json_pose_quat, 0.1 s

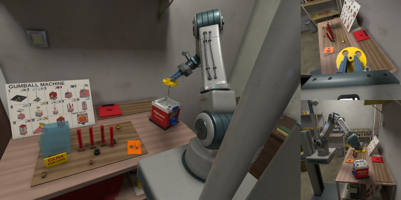R 557 -165 330, 23 71 -67, 95 -30 0, 19. Base. Camera -167 377 615, 78 -43 -45, -44 -89 9
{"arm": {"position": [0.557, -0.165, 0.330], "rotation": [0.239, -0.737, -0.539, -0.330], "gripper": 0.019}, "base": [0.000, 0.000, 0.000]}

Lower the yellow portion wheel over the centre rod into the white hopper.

{"arm": {"position": [0.559, -0.164, 0.326], "gripper": 0.000}}
